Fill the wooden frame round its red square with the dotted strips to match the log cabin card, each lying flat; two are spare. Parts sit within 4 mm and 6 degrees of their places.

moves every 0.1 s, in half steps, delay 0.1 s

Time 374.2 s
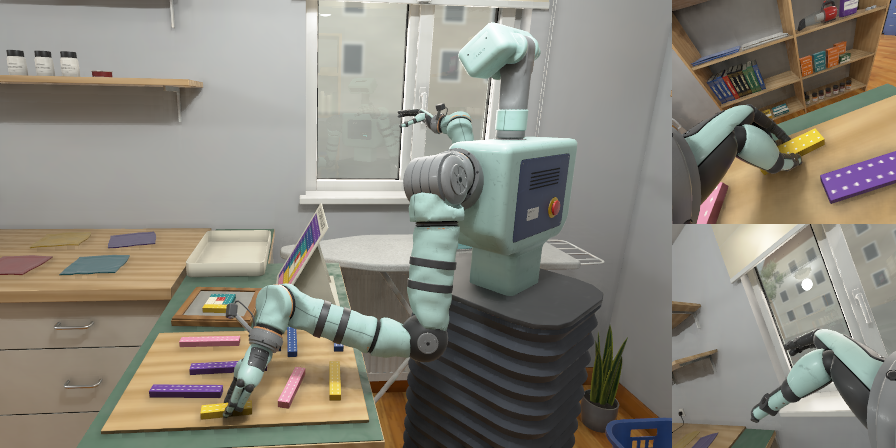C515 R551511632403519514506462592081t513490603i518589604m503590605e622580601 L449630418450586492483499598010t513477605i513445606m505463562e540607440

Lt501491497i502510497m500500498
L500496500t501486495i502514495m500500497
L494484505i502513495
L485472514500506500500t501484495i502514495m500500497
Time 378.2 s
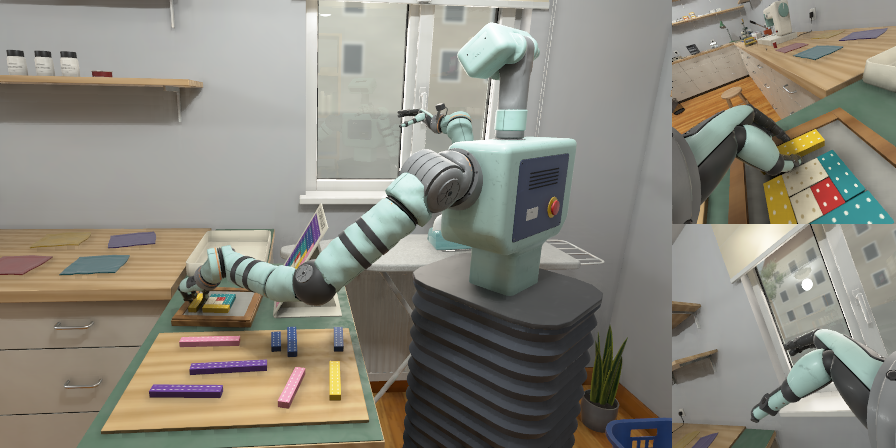C515 R551511632403519514506462592081t513490603i518589604m503590605e622580601 L405627521499586551600501500014t512479605i513444605m505462553e488584452

L498492499499500484500i500497500
L496488499500500473500i500497500
L499488502501500468500
L503488500502500471500i500497500
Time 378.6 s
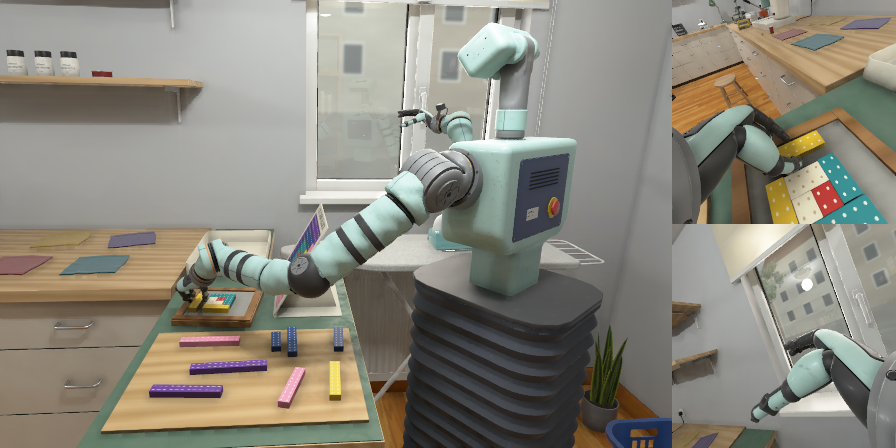C515 R551511632403520514506462592081t513490603i518589604m503590605e622580601 L405626521514585551599483500017t512481605i513441605m505462553e483580456

L511490498500500483500i500499500m500501502
L521494498t501499500i500501500m500501504
L523494500m500500505
L518494499t500499500m500500505
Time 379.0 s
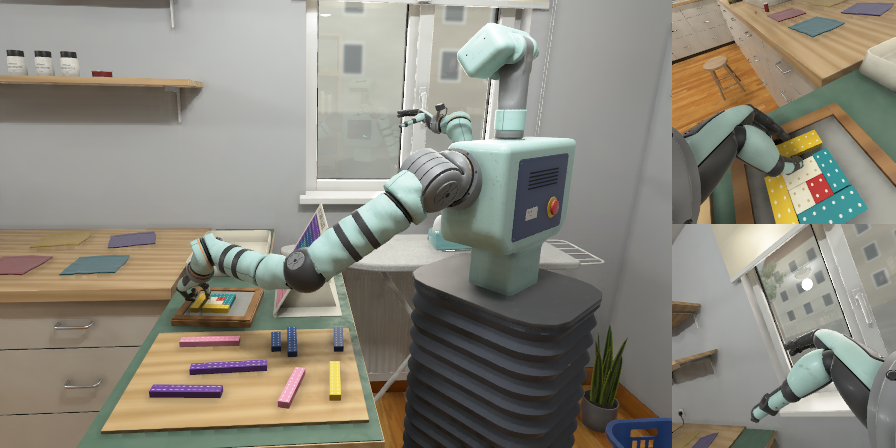C515 R551511632403520514506462592081t513490603i518589604m503590605e622580601 L408625521521583551597476500016t513481605i513441605m505463557e483580455

L513496500
hold
L504498501m500500501
L503496500
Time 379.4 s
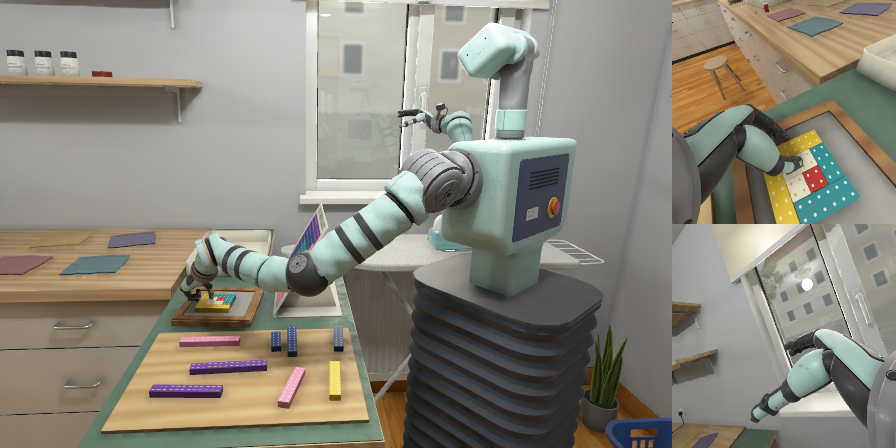C515 R551511632403520514506462592081t513490603i518589604m503590605e622580601 L409625521521583551597476500016t513480605i513441605m505463560e484580454

L498492499
L496484499499500502500
L498474499498500509500m500500501
L503468500501500516500
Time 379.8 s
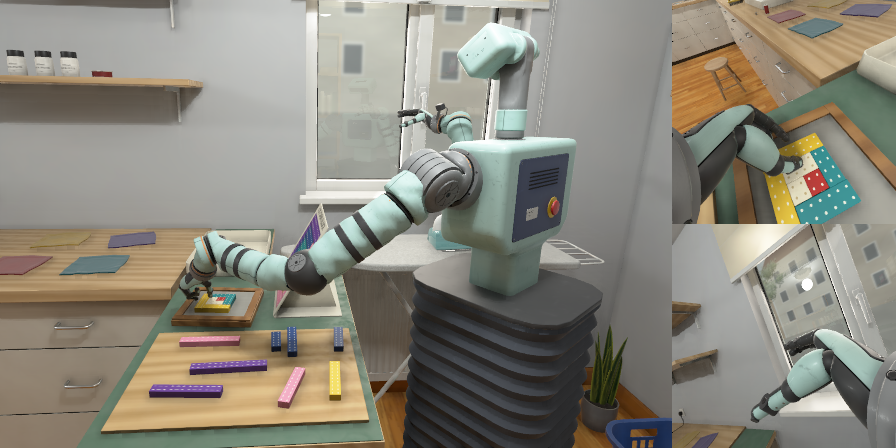C515 R551511632403520514506462592081t513490603i518589604m503590605e622580601 L408622521518584551598479500016t513480605i513441605m505463560e484580454

L503476500m500500502
hold
hold
L503496500
hold
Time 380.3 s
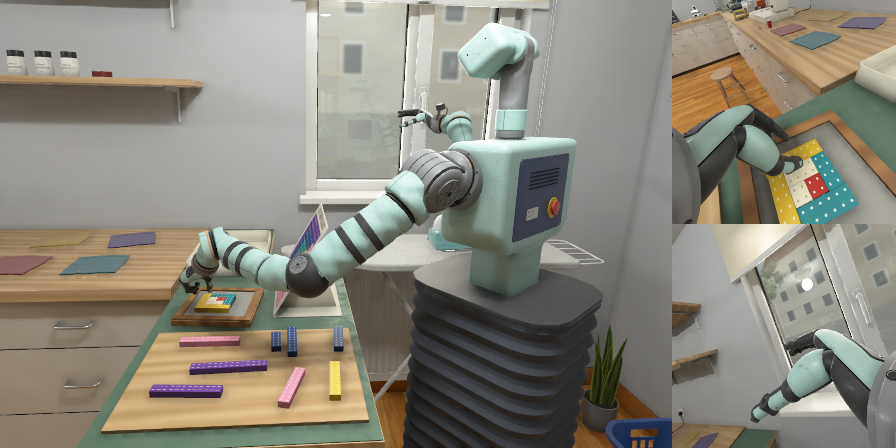C515 R551511632403520514506462592081t513490603i518589604m503590605e622580601 L408620521515585551599483500016t513480605i513441605m505463562e484580452

L504496498t500503500i500498500
L509488492499506502500t500507500i500493500
L513482482496514502500i500494500
L520482473492528501500
L528484466488542503500
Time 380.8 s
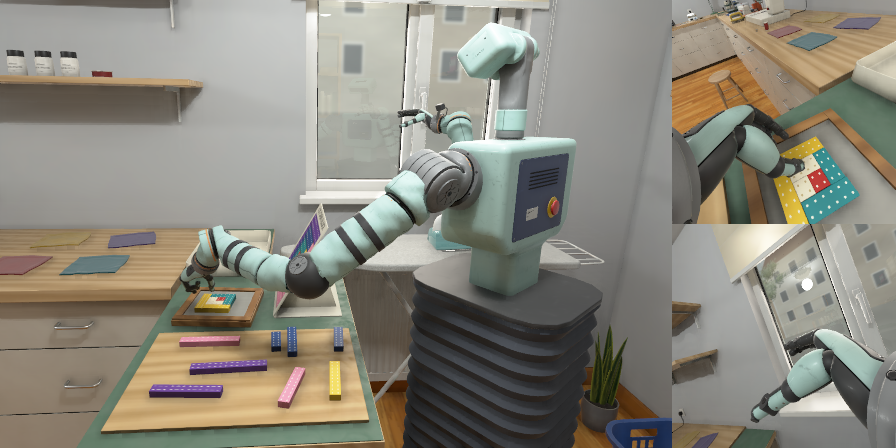C515 R551511632403519514506462592081t513490603i518589604m503590605e622580601 L410618518518586548598484493024t512486605i513435605m505463562e484578447

L534486461488554506500
L540488457488560506500
L544490455487560508500
L548492456487562510500
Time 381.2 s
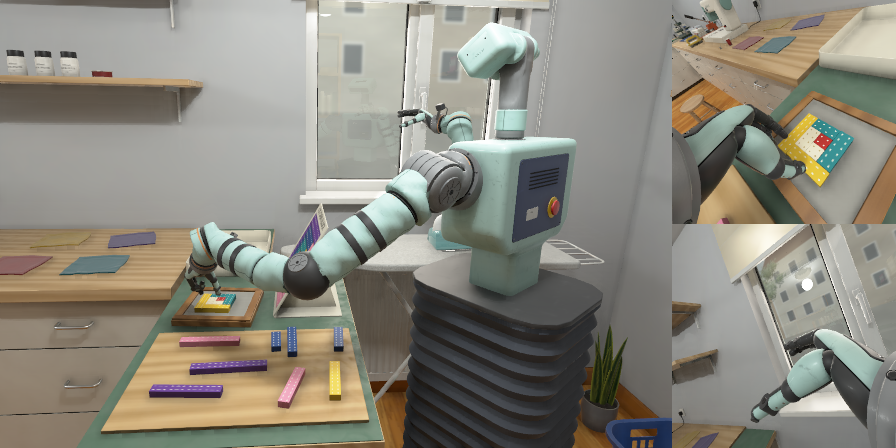C515 R551511632403519514506462592081t513490603i518589604m503590605e622580601 L418616509529591529589486456026t512487605i513435605m505463562e485575438

L551494459489562512500
L552494461492562511500
L553496463492562511500
L556498465493562512500
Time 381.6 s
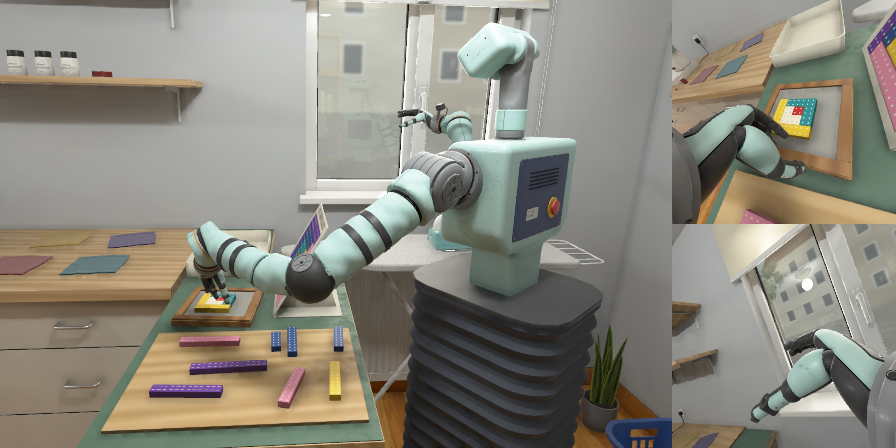C515 R551511632403519514506462592081t513490603i518589604m503590605e622580601 L429615499528596508561489421026t512487605i513435605m505463562e487573430

L558498466495562514500e519502472
L560498467496562515500e522504471
L562498471499562514500e523504472
L563498473501562516500
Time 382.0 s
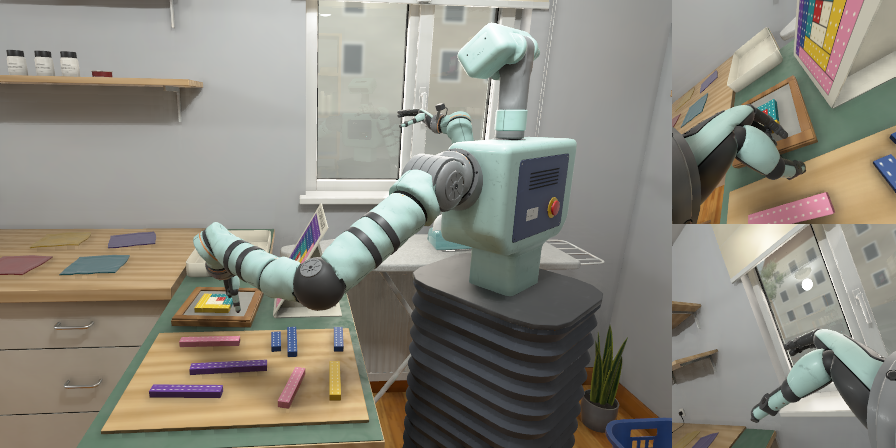C515 R551511632403520514506462592081t513490603i518589604m503590605e622580601 L441616491516598494520491402026t512487605i513435605m505463562e492573423

L565500474504562515500
L566500475505560514500
L568500476506560512500
L568500479508562513500
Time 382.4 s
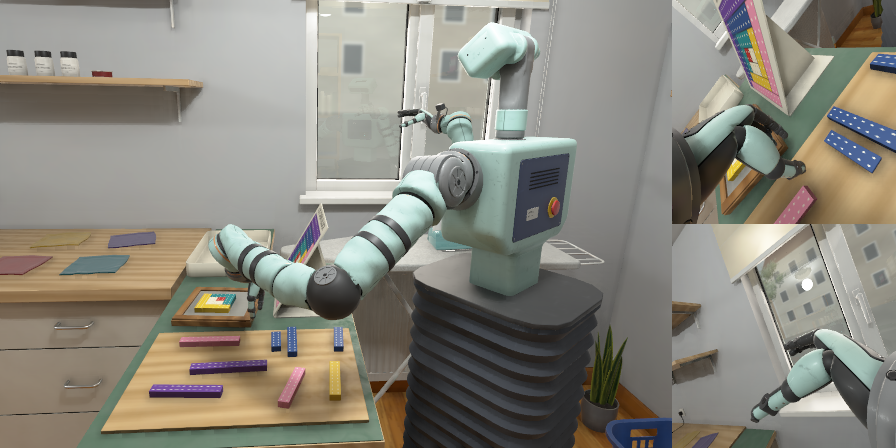C515 R551511632403520514506462592081t513490603i518589604m503590605e622580601 L454616485500600493475493403026t512487605i513435605m505463562e499574416

L569502482509562512500e530510480
L569502485510562510500e529512484
L571504486513562510500
L570504487514560508500
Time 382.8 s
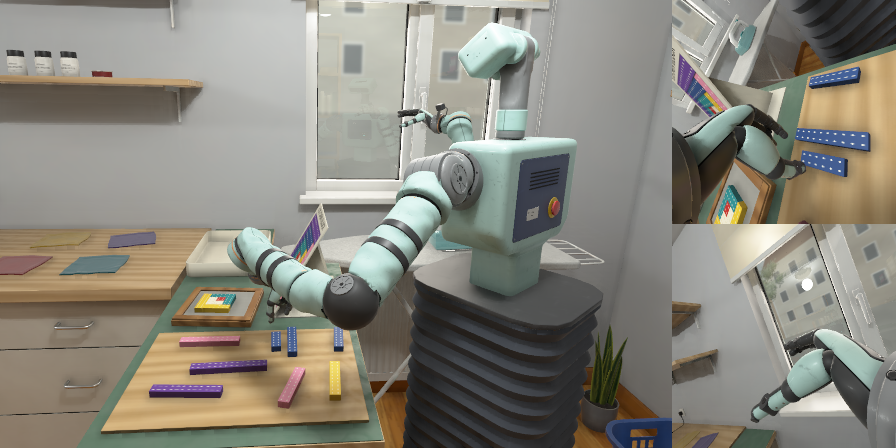C515 R551511632403519514506462592081t513490603i518589604m503590605e622580601 L469617482489599503434495425026t512487605i513435605m505463562e506576411

L570504490514560505500
L570506493515562504500
L572508494516562502500e519510494
L571508499517558500500e518514499
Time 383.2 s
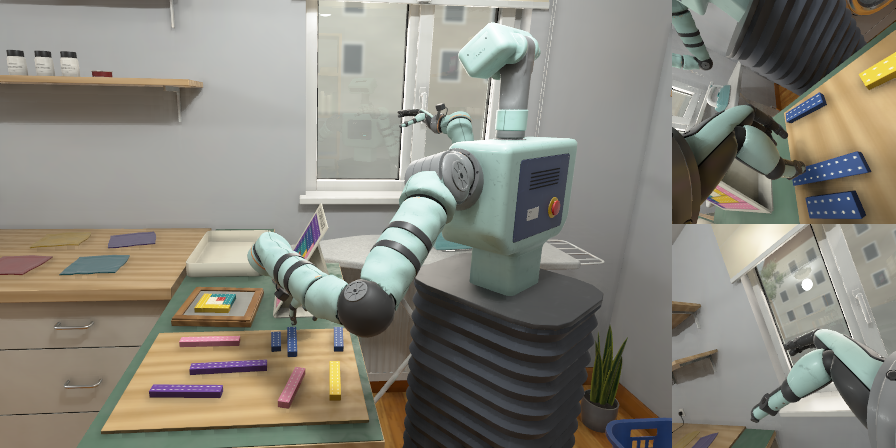C515 R551511632403520514506462592081t513490603i518589604m503590605e622580601 L484619480489597520408497462026t512487605i513435605m505463562e511577409

L564510501516552499500e512510501
L553512503511544498500e506508505
L539514502507526498500
L528516503504510498500
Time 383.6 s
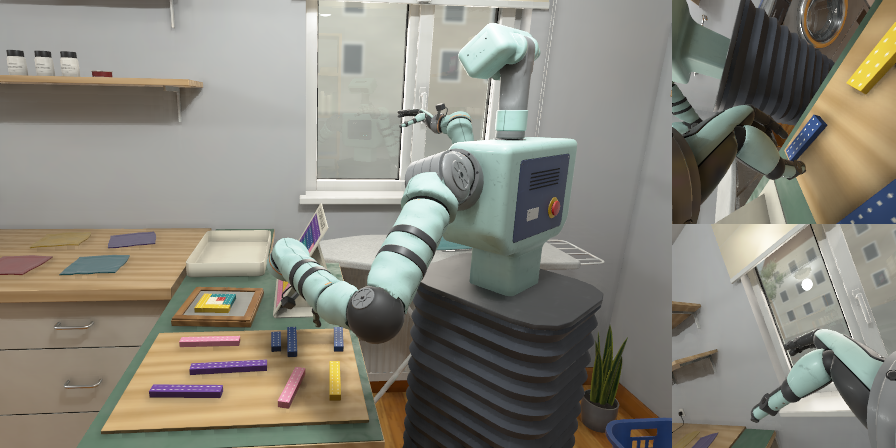C515 R551511632403519514506462592081t513490603i518589604m503590605e622580601 L497622481498595532400499497026t512487605i513435605m505463562e514579409

L516510502
L506500499
hold
hold
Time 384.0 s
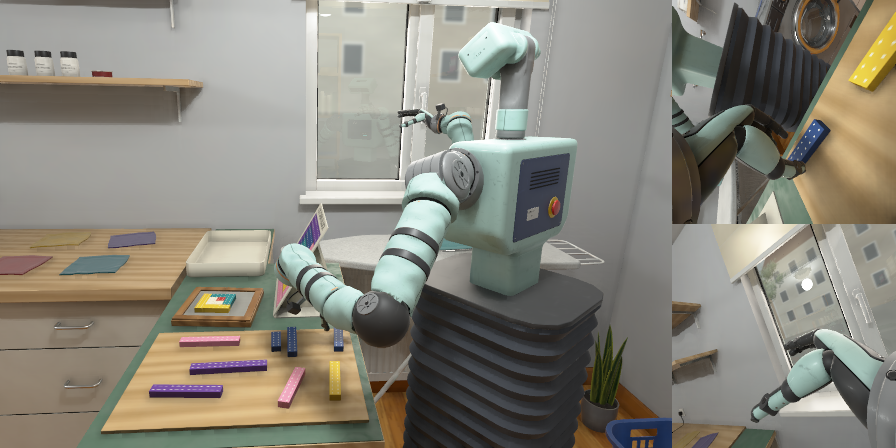C515 R551511632403520514506462592081t513490603i518589604m503590605e622580601 L499624481500594533400500499026t512487605i513435605m505463562e515581409

L501510498t500496500i500503500
L501520498t500493500i500505500
L501522498i500505500
L503518500t500495500i500505500
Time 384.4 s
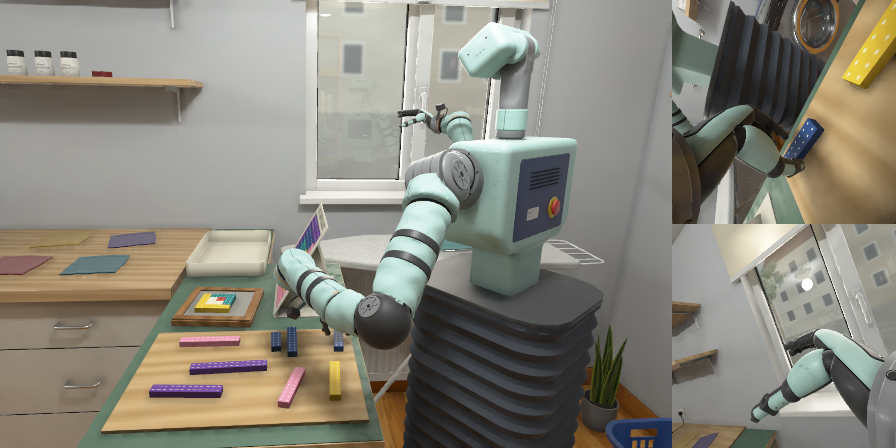C515 R551511632403520514506462592081t513490603i518589604m503590605e622580601 L499628481500594533400500499018t512482605i513439605m505463562e517583410

L503508500t500495500i500505500
Lt500496500i500505500
Lt500495500i500505500
Lt500495500i500505500
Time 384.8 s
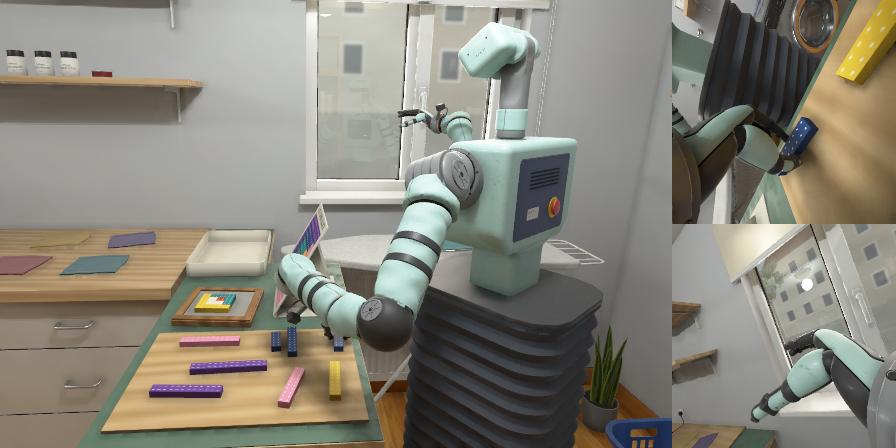C515 R551511632403520514506462592081t513490603i518589604m503590605e622580601 L499629481500594533400500499011t513477605i513444606m505463562e517583411

Lt500499500i500501500
Lt501495498i501506498
Lt501490497i501511497m500500497
L500496500t501486495i502514495
L492484501500498500500t501487496i502513496
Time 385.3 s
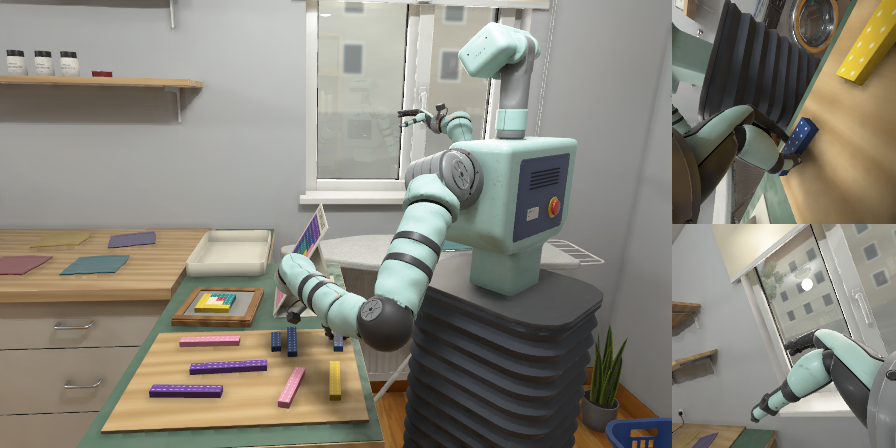C515 R551511632403520514506462592081t513490603i518589604m503590605e622580601 L499629481500594533400500499009t513476604i513446605m505463561e517583411

L479470502500494500500t501486496i502514496m500500497
L456466505500482500500e477488500
L433466509500468500500m500500497e476494509
L414470515500460500500e471496516
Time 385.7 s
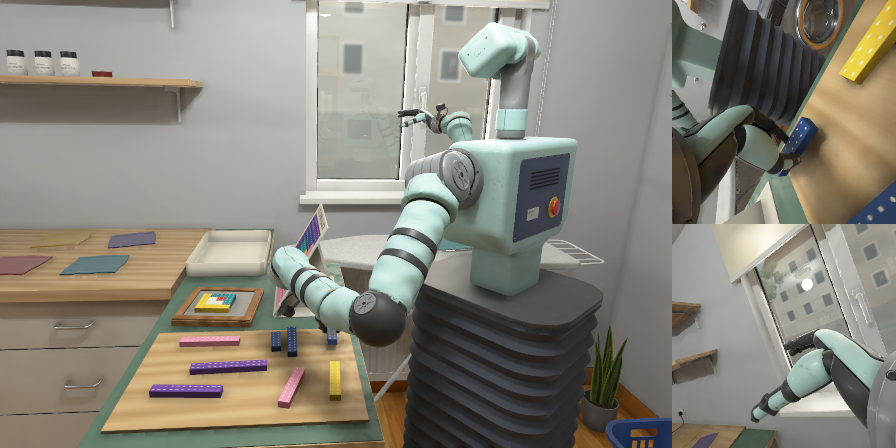C515 R551511632403519514506462592081t513490603i518589604m503590605e622580601 L492624482496594533401500489008t513476604i513446605m506463557e512581411

L404474521499456502500m500500497e466500525
L404478528499454502500
L405484533500452503500
L406486542500450503500m500499498
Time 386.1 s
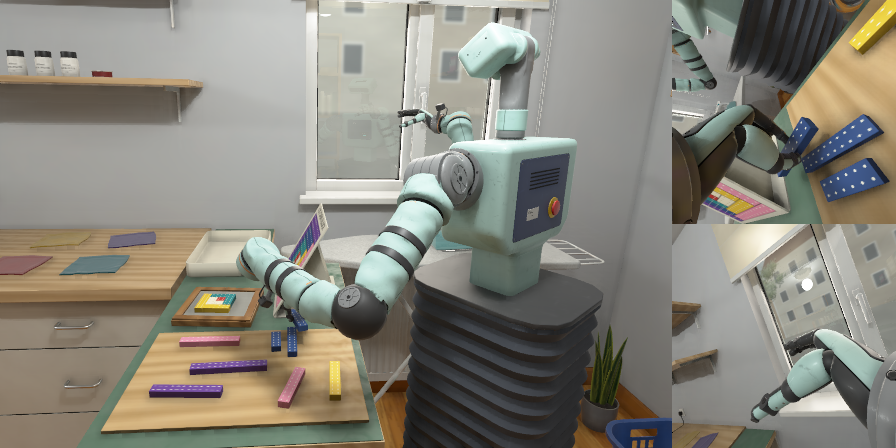C515 R551511632403520514506462592081t513490603i518589604m503590605e622580601 L470619487486595529410500456008t513476604i513446605m506463554e504581418

L409486547500452503500
L413488555500452503500e468516559
L416490562500450503500e469518564
L421490568500450503500e469514567
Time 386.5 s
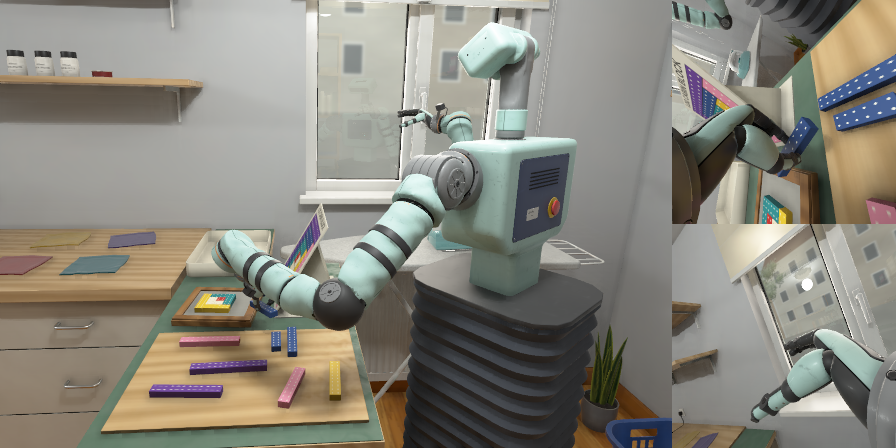C515 R551511632403520514506462592081t513490603i518589604m503590605e622580601 L449617499477595522432501427009t513475604i513446605m506462553e496584431

L426490575500452503500e469510572
L430492580500452503500e472506577
L433496585499452504500e474504581
L441500591499452504500e478502586
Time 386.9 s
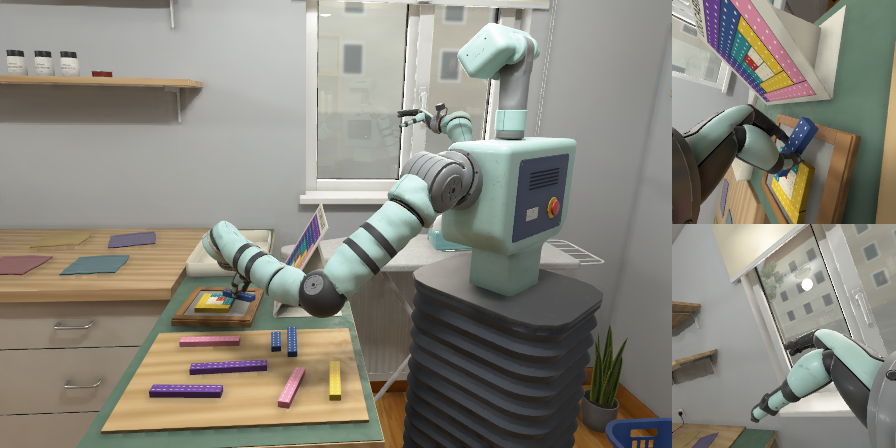C515 R551511632403520514506462592081t513490603i518589604m503590605e622580601 L432616515471595512463501407009t513475604i513446606m506462553e489584448

L447504593500454503500e483500590
L456510585500460503500
L467516570499470504500
L482520547499482504500
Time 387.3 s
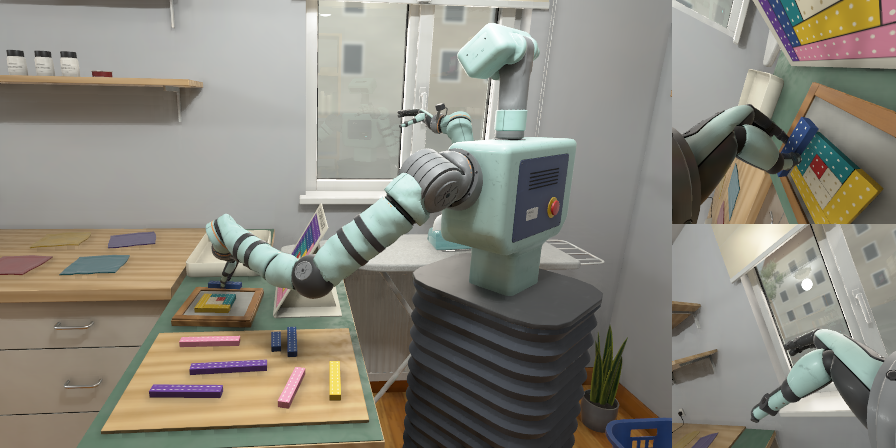C515 R551511632403520514506462592081t513490603i518589604m503590605e622580601 L420619534469595502493500400009t513475604i513446606m506462553e486583466

L494522525
L500514510
hold
hold
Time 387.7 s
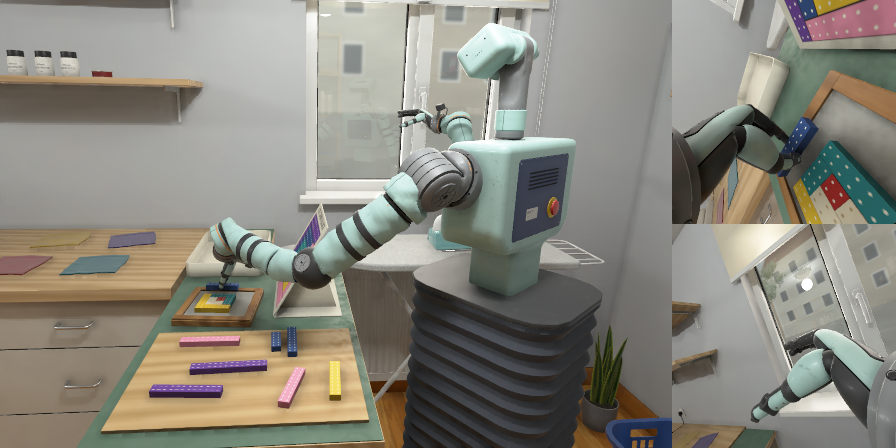C515 R551511632403519514506462592081t513490603i518589604m503590605e622580601 L418623539468595500499500400009t513475604i513446606m506462553e486583470

hold
L500506500502502501500t500490498i502511497
L500514500503504500500t500497499i501504499
L501514498t500501500i500499500
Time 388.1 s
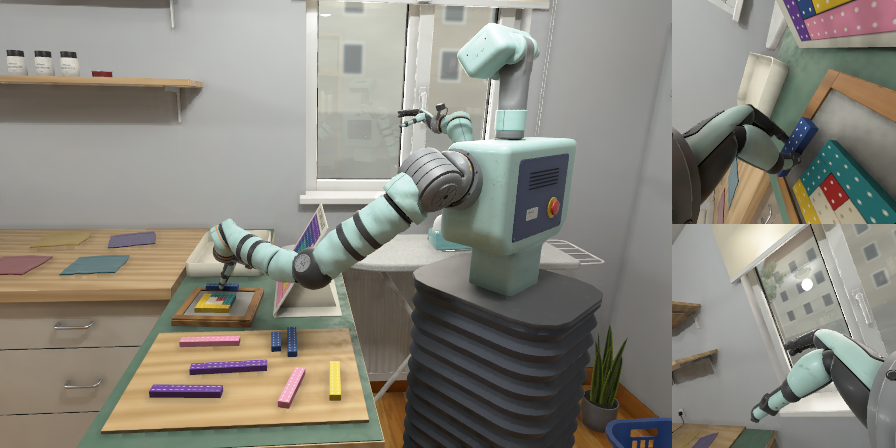C515 R551511632403519514506462592081t513490603i518589604m503590605e622580601 L418624539467594501498500400009t513476605i513446606m506462553e486583470

L501510498t500501500
Lt500501500i499498500
L503498500t500502500i500498500
L503498500t500503500i500496500
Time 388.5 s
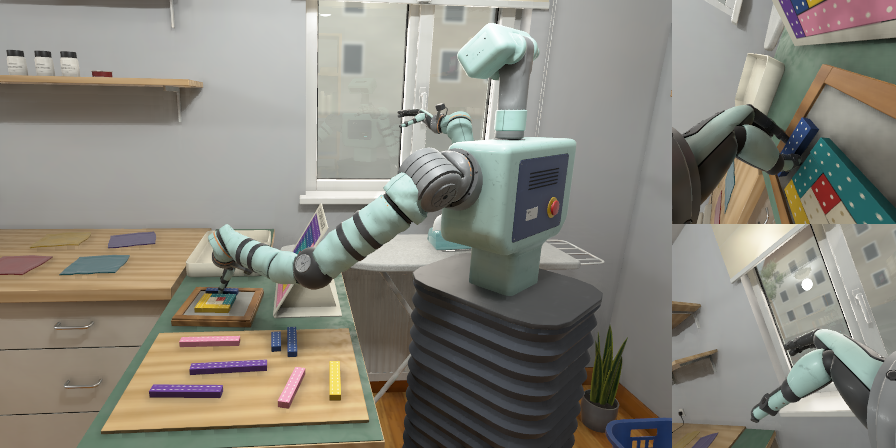C515 R551511632403520514506462592081t513490603i518589604m503590605e622580601 L418626539468595502497501400012t512478605i512444606m506462553e486583470

L503498500497500500500i500496500
L503494502484500501500t501501500i500495500
L502490504472500501500
L502488504467500500500
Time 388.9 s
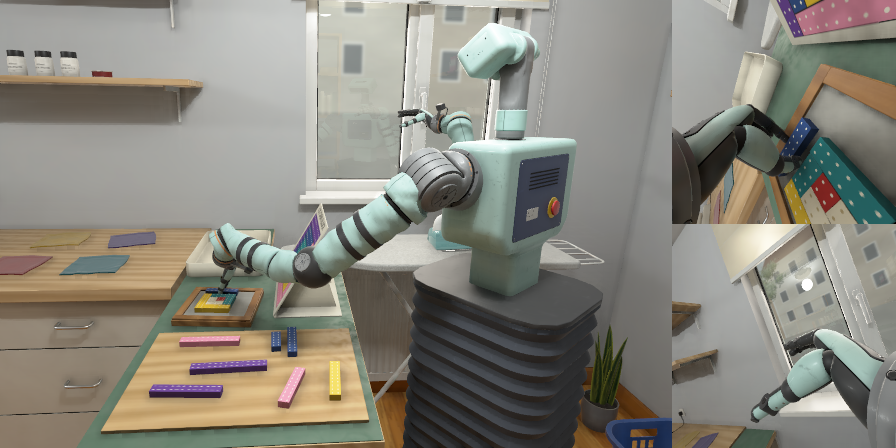C515 R551511632403519514506462592081t513490603i518589604m503590605e622580601 L418626539467594494497493400015t513480605i513443605m506462553e485581473

L502490501470500500500i500496500
L503492490482500501500i500499500m500501502
L501492478494500501500i500501500m500501504
L501494478i500502500m500500505
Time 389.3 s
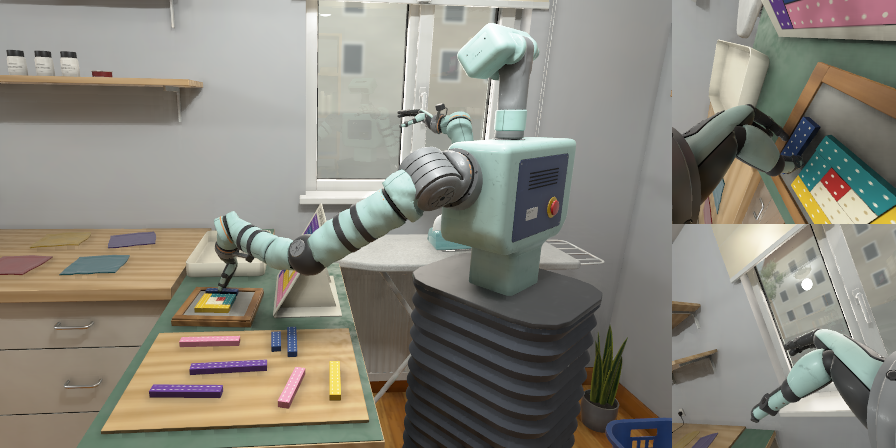C515 R551511633403520514506462592081t513490603i518589604m503590605e622580601 L418625538467592478497475403017t513480605i513439605m506463554e483579475

L500496483m500500505
L501498488m500500504
L502498494
hold
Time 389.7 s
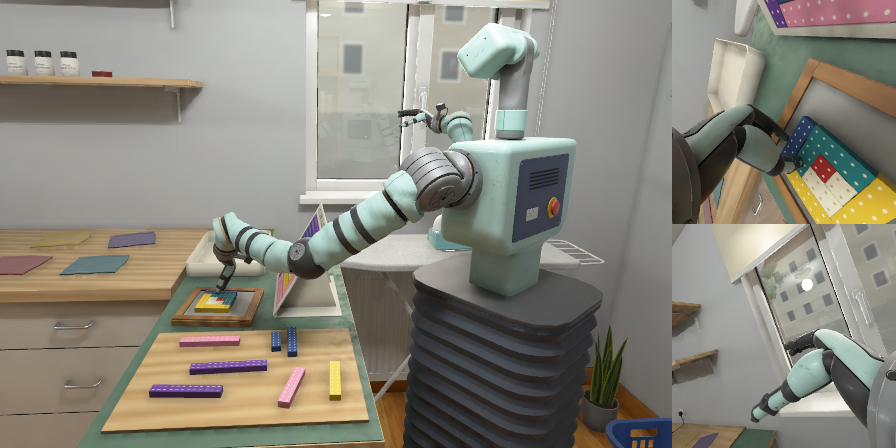C515 R551511632403519514506462592081t513490603i518589604m503590605e622580601 L417625534467592478497476403016t513480605i513440605m506463560e483579473

L503494500
L503490502
L504486505503500500500m500500501
L502476504508500499500
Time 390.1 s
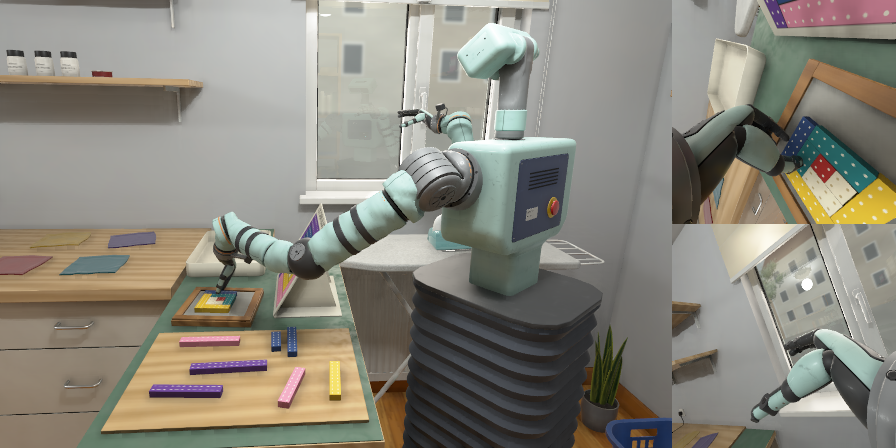C515 R551511632403519514506462592081t513490603i518589604m503590605e622580601 L418624535467592478497476403016t513480605i513441605m506463560e483579473

L500468500514500501500m500500501
L501476498m500500501
L502490497503500500500
Lm500500501
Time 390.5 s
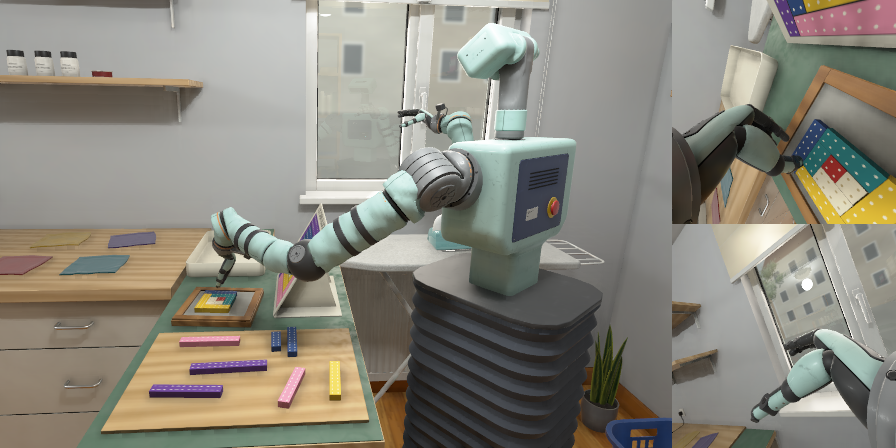C515 R551511632403519514506462592081t513490603i518589604m503590605e622580601 L417619536467593485497483402016t513480605i513441605m506463561e483579471

hold
L502496497t500502500i500499500
L504488488501496498500
L505480476502488494500
